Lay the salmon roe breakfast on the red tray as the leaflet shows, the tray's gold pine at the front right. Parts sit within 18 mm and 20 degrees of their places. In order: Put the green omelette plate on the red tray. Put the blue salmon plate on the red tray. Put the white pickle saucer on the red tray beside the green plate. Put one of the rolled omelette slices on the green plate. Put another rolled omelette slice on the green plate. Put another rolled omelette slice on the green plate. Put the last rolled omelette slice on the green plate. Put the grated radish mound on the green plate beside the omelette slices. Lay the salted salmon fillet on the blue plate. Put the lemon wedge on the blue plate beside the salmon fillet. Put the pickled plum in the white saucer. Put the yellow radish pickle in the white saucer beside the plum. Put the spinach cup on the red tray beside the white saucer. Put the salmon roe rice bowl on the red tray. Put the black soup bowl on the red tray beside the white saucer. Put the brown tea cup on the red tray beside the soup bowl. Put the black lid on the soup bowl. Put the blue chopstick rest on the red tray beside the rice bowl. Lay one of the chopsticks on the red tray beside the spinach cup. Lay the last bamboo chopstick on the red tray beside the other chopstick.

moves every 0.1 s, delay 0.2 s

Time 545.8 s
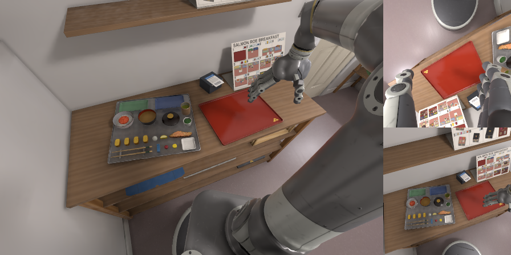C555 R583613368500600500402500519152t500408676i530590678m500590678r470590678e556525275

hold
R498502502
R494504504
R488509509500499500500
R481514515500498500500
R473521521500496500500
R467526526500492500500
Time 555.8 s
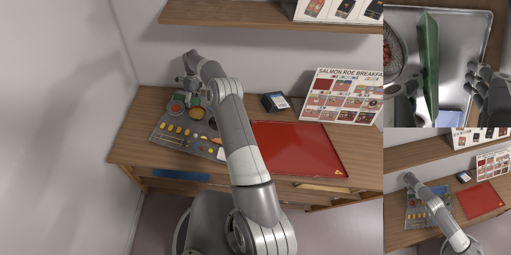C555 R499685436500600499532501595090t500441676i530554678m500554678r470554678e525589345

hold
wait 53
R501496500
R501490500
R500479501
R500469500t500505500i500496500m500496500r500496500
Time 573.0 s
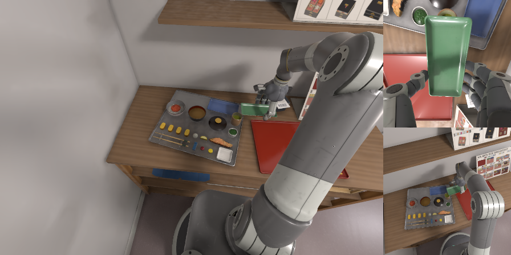C555 R598656388500600500512500599078t500446676i530547678m500547678r470547678e571541305

R540522481
R523534490500499500500
R506541497
R499537500
R498526501
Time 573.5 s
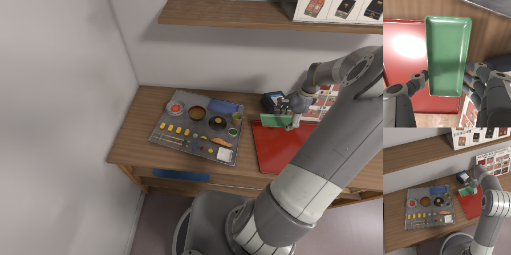C555 R621666377499600500508500600078t500446676i530547678m500547678r470547678e581544303

R499514500
R499506499
hold
hold
R500499500
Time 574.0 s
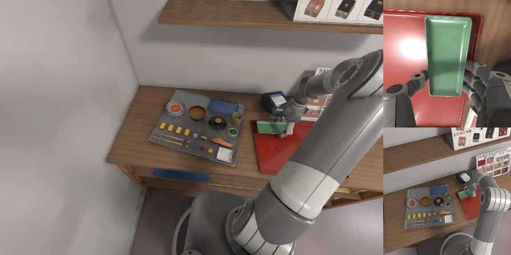C555 R621679377500600500508500600078t500446676i530547678m500547678r470547678e584549308

hold
R500500500
R498504500
R496509500500499500500
R496511500
R498511500
R499507500
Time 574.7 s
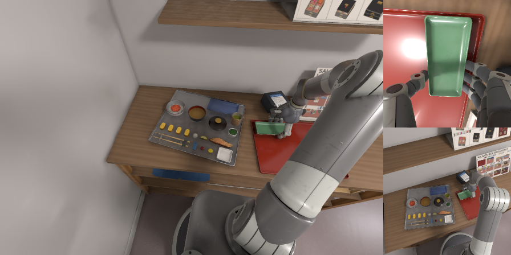C555 R620682377500600500507500600078t500446676i530547678m500547678r470547678e585550308

R500504500
hold
R500500500
hold
hold
R500500500t500510499i500494499m500494499r500494499
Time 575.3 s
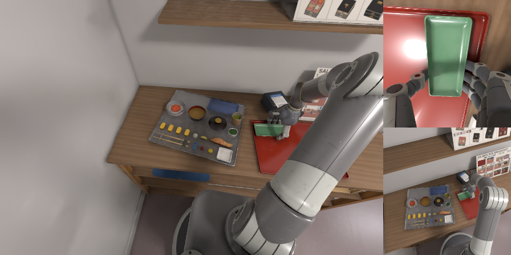C555 R620685377500600500507500600078t500446676i530547678m500547678r470547678e585552310

Rt500499500i500499500m500499500r500499500
Rt500499500i500502500m500502500r500502500
Rt500498500i500503500m500503500r500503500
Rt500498500i500504500m500504500r500504500
Rt500495500i500509500m500509500r500509500
Rt500495500r500507500
Rt500498500m500505500
Rt500501500i500502500
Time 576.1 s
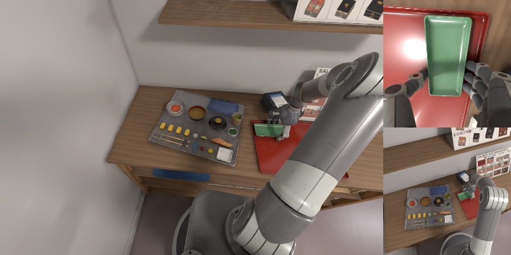C555 R620685377500600500507500600090t500441676i530553678m500553678r470554678e585552310

Rt500502500
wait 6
R500499500501500500500
R500497499504500500500
R500495498506500499500
R500495498507500499500
R499496502506500500500
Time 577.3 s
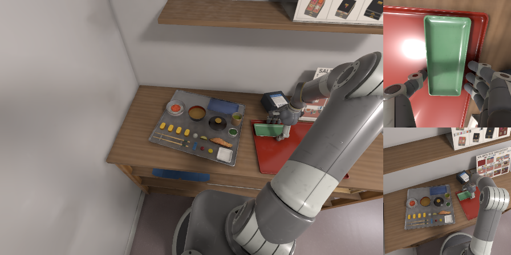C555 R620685377500600503507497600092t500441676i530557678m500556678r470556678e586551308

R500499506
R501500510
R500500512t500501500
R500498508
R500495501
